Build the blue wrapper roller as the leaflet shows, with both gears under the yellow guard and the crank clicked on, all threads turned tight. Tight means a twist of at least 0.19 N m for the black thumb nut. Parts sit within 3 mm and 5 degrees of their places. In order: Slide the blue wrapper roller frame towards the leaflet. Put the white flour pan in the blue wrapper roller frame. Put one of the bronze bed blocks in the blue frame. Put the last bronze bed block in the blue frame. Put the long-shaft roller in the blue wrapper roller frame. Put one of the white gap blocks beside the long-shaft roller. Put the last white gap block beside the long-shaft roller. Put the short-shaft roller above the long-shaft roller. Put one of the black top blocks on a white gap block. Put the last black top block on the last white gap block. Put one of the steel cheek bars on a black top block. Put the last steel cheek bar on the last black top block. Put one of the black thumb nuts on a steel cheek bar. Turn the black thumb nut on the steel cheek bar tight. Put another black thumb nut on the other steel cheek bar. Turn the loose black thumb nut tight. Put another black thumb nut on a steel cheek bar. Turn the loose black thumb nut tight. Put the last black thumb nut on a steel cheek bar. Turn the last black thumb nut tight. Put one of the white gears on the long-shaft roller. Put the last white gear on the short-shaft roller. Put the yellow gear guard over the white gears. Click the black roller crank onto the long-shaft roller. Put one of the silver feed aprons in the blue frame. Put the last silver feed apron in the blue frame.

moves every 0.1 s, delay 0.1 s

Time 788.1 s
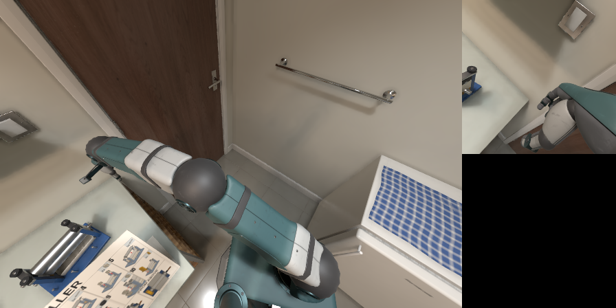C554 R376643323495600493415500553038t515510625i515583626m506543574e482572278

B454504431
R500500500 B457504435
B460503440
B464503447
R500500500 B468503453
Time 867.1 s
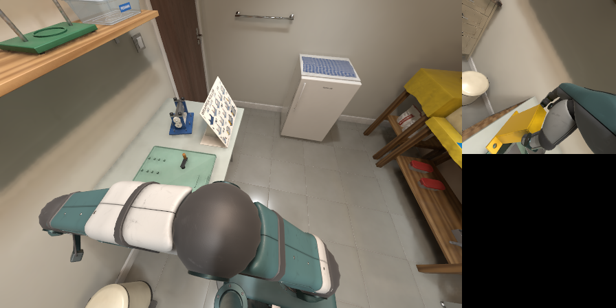C554 R383639272498598520401500490037t515511624i515581625m507545563e493553256

R501475500
R501478500
R500487500
R500495500
hold
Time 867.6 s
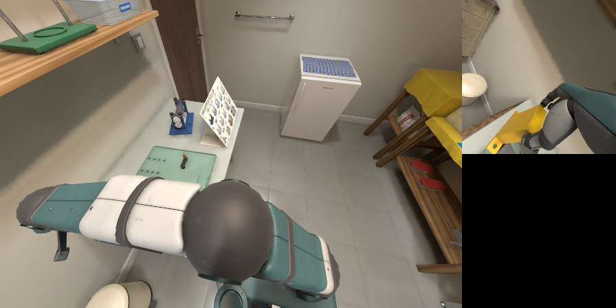C554 R383629272497598520401500490037t515511624i515581625m507545563e496551255

hold
R500500501
B503500501
B508500500
B515500500
B521500499
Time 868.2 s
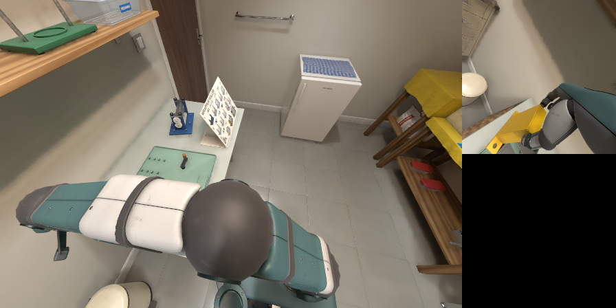C554 R383629273498598520401500490037t515511624i515581625m507545563e496551256

B527500499
B533500499
B539500499
B545500499
B549500498
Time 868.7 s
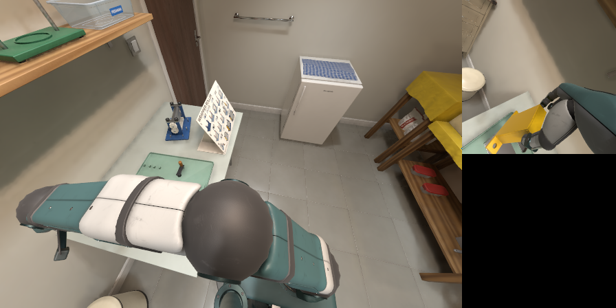C554 R383629273498598520401500490037t515511624i515581625m507545563e496551256

B554500498
B559500498
B563500498
B566500498
B569500498
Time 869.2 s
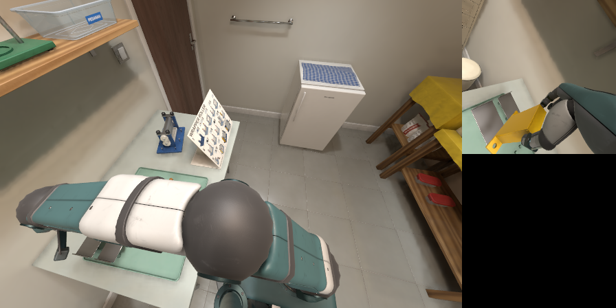C554 R383629273498598520401500490037t515511624i515581625m507545563e496551255

B572500498
B574500497
Rt499511499 B576500497
B577500497
B577500497
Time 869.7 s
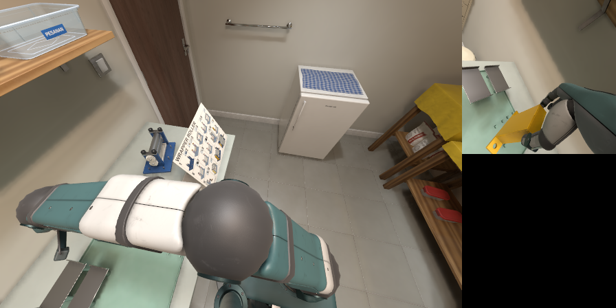C554 R383629273498598520401500490037t515511624i515581625m507545563e496551255

B577500497
B577500498
B575500498
B573500498
B572499497
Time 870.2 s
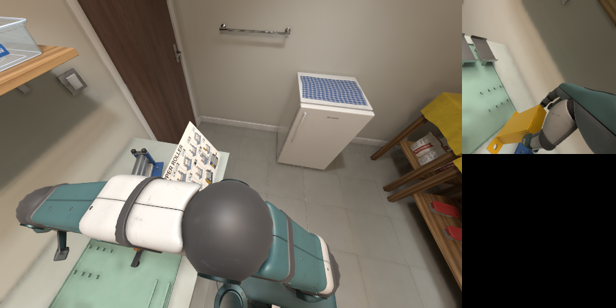C554 R383629272498598520401500490037t514511624i515581625m507545563e496551255

B569499498
B567500499
B563500501
B558500499
Rt502511499 B554500498
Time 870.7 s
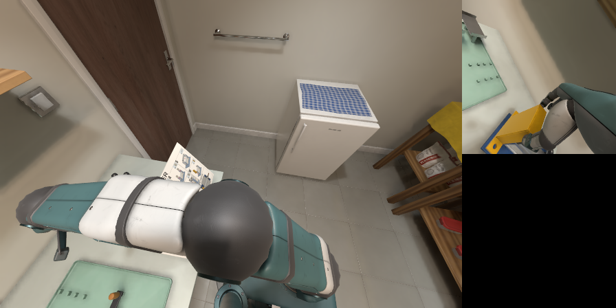C554 R383629272498598520401500490037t514511624i515581625m507545563e496551255

B550500498
R501499500500500500500 B545500498
B539500499
B533500499
R500500499 B527500499
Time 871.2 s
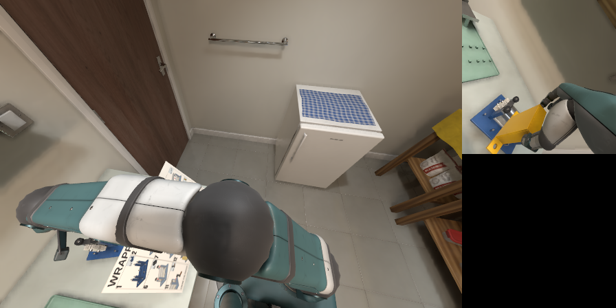C554 R383629272498598520401500490037t515511624i515581625m507545563e496551255

B521500499
B515500500
B509500500
B503500503
B500500513
